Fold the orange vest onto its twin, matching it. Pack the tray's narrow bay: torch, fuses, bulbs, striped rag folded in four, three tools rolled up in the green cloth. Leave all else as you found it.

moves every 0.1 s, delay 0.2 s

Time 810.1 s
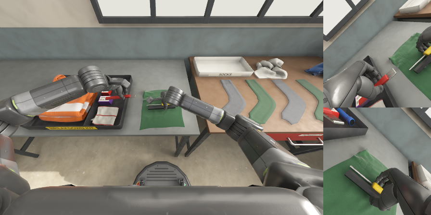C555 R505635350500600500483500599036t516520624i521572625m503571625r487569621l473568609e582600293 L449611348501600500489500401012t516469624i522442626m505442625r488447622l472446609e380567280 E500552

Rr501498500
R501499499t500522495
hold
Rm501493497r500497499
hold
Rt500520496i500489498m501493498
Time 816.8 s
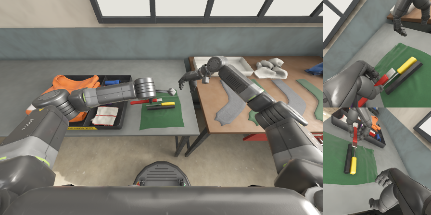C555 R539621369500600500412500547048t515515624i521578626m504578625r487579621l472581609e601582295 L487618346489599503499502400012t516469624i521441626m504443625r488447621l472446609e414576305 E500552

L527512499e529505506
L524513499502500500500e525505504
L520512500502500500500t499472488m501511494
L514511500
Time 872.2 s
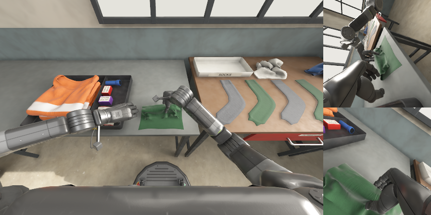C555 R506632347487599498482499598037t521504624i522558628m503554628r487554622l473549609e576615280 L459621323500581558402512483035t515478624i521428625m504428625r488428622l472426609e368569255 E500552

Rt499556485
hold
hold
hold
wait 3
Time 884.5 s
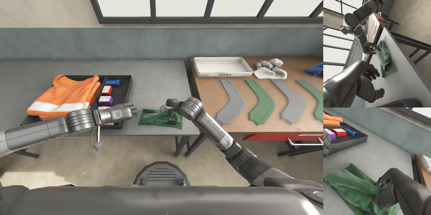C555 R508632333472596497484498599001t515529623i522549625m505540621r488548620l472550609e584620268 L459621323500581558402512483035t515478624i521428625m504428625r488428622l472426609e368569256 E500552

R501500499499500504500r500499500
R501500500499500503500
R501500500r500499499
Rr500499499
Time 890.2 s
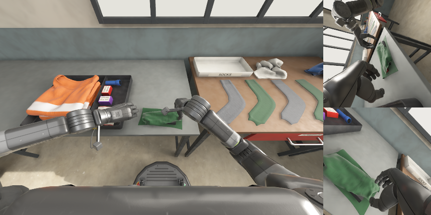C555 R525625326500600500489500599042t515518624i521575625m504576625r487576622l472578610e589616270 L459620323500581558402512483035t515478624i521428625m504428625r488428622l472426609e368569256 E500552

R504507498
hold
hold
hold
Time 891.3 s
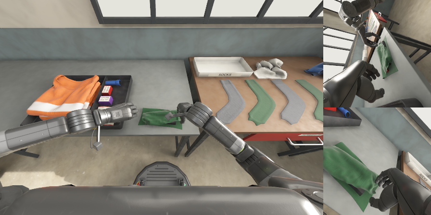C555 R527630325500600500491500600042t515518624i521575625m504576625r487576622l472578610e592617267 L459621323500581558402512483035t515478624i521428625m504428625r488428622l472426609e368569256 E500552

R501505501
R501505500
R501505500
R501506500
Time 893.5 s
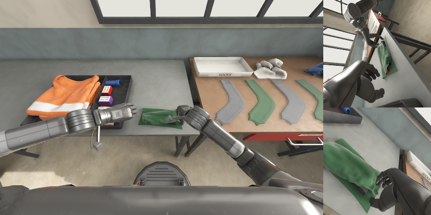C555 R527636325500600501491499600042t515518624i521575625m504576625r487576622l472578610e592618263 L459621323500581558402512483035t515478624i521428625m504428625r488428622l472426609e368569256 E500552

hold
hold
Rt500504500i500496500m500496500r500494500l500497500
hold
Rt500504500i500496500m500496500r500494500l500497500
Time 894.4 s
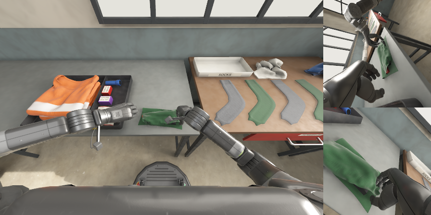C555 R527636325500600501491499600030t515524624i521569625m504569625r487566622l472572610e592618263 L459621323500581558402512483035t515478624i521428625m504428625r488428622l472426609e368569256 E500552

Rt500504500m500496500r500494500l500495500
Ri500496500m500496500r500494500l500495500
Rt499504500i500496500m500496500r500494500l500494500
Rt499504500i500496500m500496500r500494499l500494500
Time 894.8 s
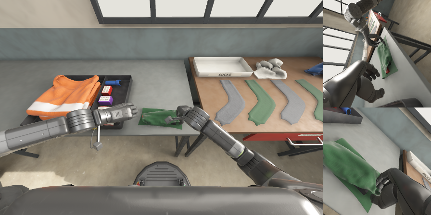C555 R527636325500600501491499600022t516528624i521565625m504564625r487558622l472567610e592618263 L459621323500581558402512483035t515478624i521428625m504428625r488428622l472426609e368569256 E500552

Rt500504500i500496500m500496500r500494499l500494500
Rt500504500i500496500m500496500r500494500l500494500
Rt500504500i500496500m500496500r500495500l500494500
Rt500504500i500496500m500496500l501493499
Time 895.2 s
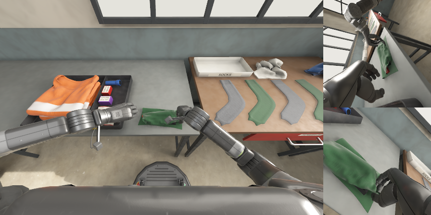C555 R527636325500600501491499600013t515532624i521560625m504560625r487551621l472560610e592618263 L459621323500581558402512483035t515478624i521428625m504428625r488428622l472426609e368569256 E500552

Rt500504500i500495500m500496500l501493499
Rt500504500i500495500m500495500l500494500
Rt500505500i500495500m500495500
Rt500505500i500495500m500495500
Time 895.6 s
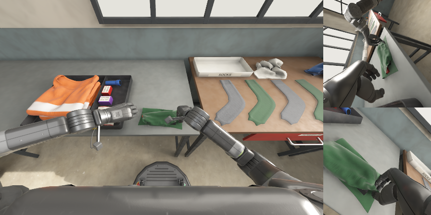C555 R527636325500600501491499600003t515537624i521555625m504554625r487547621l472551609e592618263 L459621323500581558402512483035t515478624i521428625m504428625r488428622l472426609e368569256 E500552

Rt500505500i500494499m500495500
Rt500507500i500494498
Rt500506499i499496499m500498499
Rt502523491i498487495m500494496
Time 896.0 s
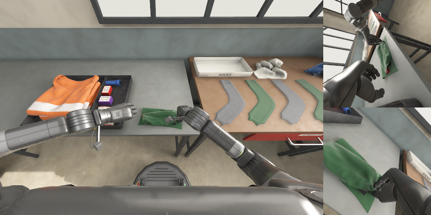C555 R527636325500600501491499600000t515538626i522552626m504550626r487547621l472549609e592618263 L459621323500581558402512483035t515478624i521428625m504428625r488428622l472426609e368569256 E500552

Rt505538480i497478490m501488493
Rt508548469i497471485m501485491
hold
hold
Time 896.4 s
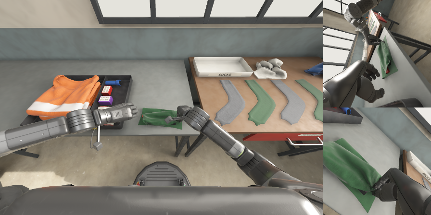C555 R527636325500600501491499600000t514540625i521551626m504550626r487547621l472549609e592618263 L459621323500581558402512483035t515478624i521428625m504428625r488428622l472426609e368569256 E500552

hold
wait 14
R501498501
R501495501
R501492501
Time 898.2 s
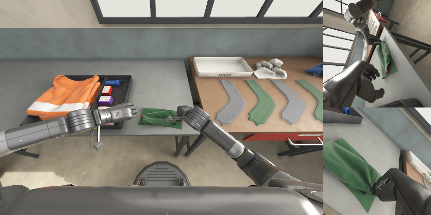C555 R527636325500600501491499600000t514540625i521551626m505551626r487547621l472549609e592618263 L459621323500581558402512483035t515478624i521428625m504428625r488428622l472426609e368569256 E500552

R501490502
R501489502499501500500
R502488502
R502488502
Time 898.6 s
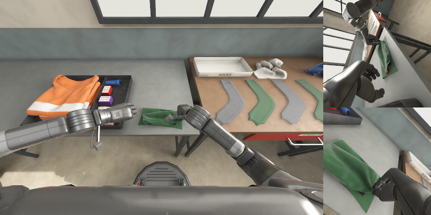C555 R527633325500600500491499600000t514540625i521551626m505551626r487547621l472549609e592618265 L459621323500581558402512483035t515478624i521428625m504428625r488428622l472426609e368569256 E500552

R501489502
R501491501
R501493501
hold
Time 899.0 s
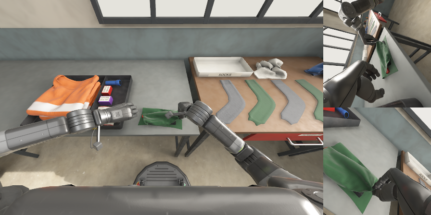C555 R527629326500600500492500600000t514540625i521551626m505551626r487547621l472549609e591617267 L459621323500581558402512483035t515478624i521428625m504428625r488428622l472426609e368569256 E500552

hold
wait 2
R501499500
R501496501
R501491502
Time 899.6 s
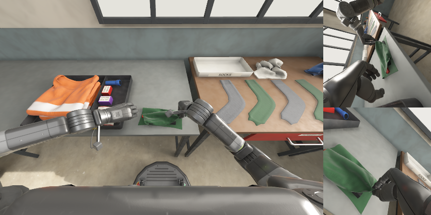C555 R527627326500600500492500600000t514541625i521551626m505551626r487547621l472549609e591617268 L459621323500581558402512483035t515478624i521428625m504428625r488428622l472426609e368569256 E500552

R501486504
R501482506
R501478509
R501474512
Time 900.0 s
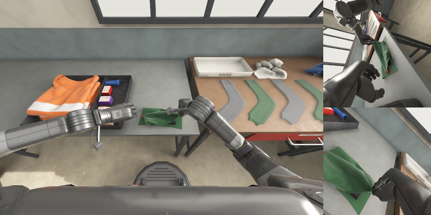C555 R527624327500600500492500600000t514541625i521551626m505551626r487547621l472549609e590616271 L459621323500581558402512483035t515478624i521428625m504428625r488428622l472426609e368569256 E500552

R501474515500500499500
R502475517500501499500
R502478520
R502481522
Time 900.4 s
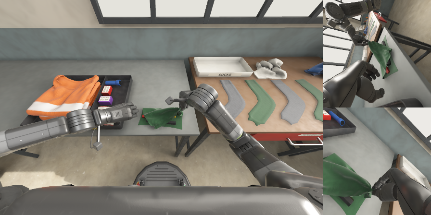C555 R527613333501600500492500600000t514541625i521551626m505551626r487547621l472549609e586612280 L459621323500581558402512483035t515478624i521428625m504428625r488428622l472426609e368569256 E500552

R503485525500501500500e497486517
R504487527e498487516
R504490528501502500500e497488514
R503492528
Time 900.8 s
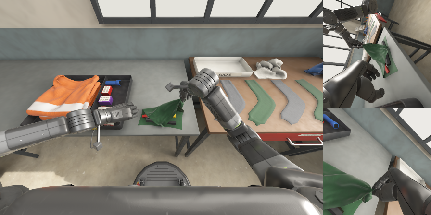C555 R528607341501600499493501600000t514541625i521551626m505551626r487547621l472549609e584608286 L459621323500581558402512483035t515478624i521428625m504428625r488428622l472426609e368569256 E500552

R504493529501502500500
R504495529
R504499529500502501500
R504503528
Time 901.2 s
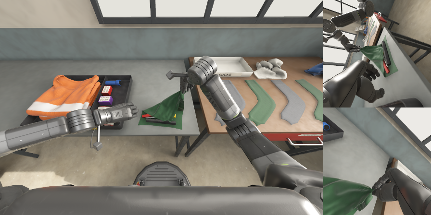C555 R529604353501600500495500600000t514541625i521551626m505551626r487547621l472549609e582603291 L459621323500581558402512483035t515478624i521428625m504428625r488428622l472426609e368569256 E500552

R504509527501502500500
R504513525501502500500
R504517523
R504519520501501500500
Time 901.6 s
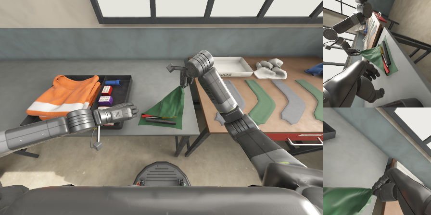C555 R530607364500600500497500600000t514541625i521551626m505551626r487547621l472549609e580600294 L459621323500581558402512483035t515478624i521428625m504428625r488428622l472426609e368569256 E500552

R504522518501501500500
R503524516
R503525514500501500500
R503525512
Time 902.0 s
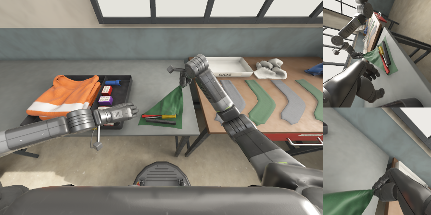C555 R532616374500600500499500600000t514541625i521551626m505551626r487547621l472549609e578601294 L459621323500581558402512483035t515478624i521428625m504428625r488428622l472426609e368569256 E500552

R503523509
R502519506
R501515503
R501511501
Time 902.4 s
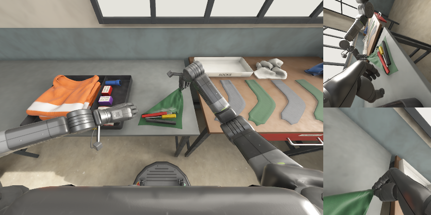C555 R532625377500600500500500600000t514541625i521551626m505551626r487547621l472549609e577603294 L459621323500581558402512483035t515478624i521428625m504428625r488428622l472426609e368569255 E500552

R501505500
hold
hold
hold
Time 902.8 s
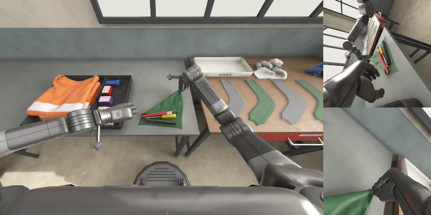C555 R532629378500600500500500600000t514541625i521551626m505551626r487547621l472549609e577604292 L459621323500581558402512483035t515478624i521428625m504428625r488428622l472426609e368569256 E500552

hold
hold
R501498499
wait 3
R502501501
R503503503
R503506505
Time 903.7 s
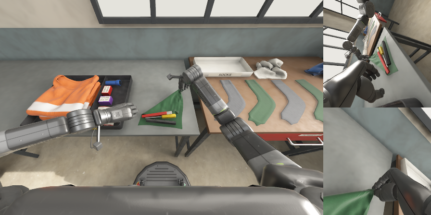C555 R532629378500600500500500600000t514541625i521551626m505551626r487547621l472549609e577604293 L459621323500581558402512483035t515478624i521428625m504428625r488428622l472426609e368569256 E500552

R503508506
R503510507
R503511506
R503509504
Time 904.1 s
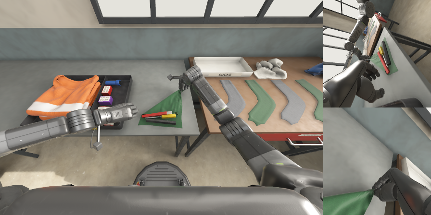C555 R533632381500600500500500600000t514541625i521551626m505551626r487547621l472549609e576604293 L459621323500581558402512483035t515478624i521428625m504428625r488428622l472426609e368569256 E500552

R503507501
R502503500
hold
hold
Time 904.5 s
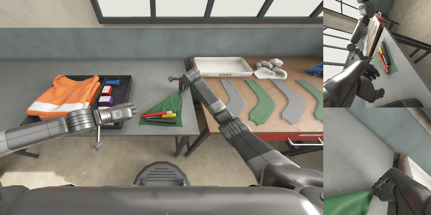C555 R534635382500600500500500600000t514541625i521551626m505551626r487547621l472549609e576604293 L459621323500581558402512483035t515478624i521428625m504428625r488428622l472426609e368569256 E500552

Rt508546471
Rt505533482i498483492m500493495r500506501l499506501
Rt502505496i499503499m499509499r500512501l499516501
Rt501484499i500517500m499518499r499520500l500523500
Rt502479500i500520499r500516500l501518499
Rt501479501i500518499m500513500r501510499l501509499
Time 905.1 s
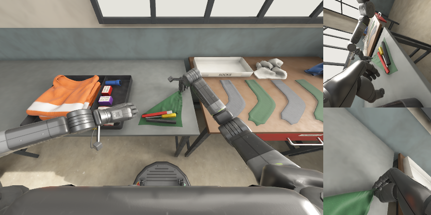C555 R534635382500600500500500600000t513542623i521554626m504556625r487556622l471560611e576604292 L459621323500581558402512483035t515478624i521428625m504428625r488428622l472426609e368569256 E500552

Rt500492500i500507499m500506500r501506500l501503499
Rt500499500i500501500m500502500
hold
hold
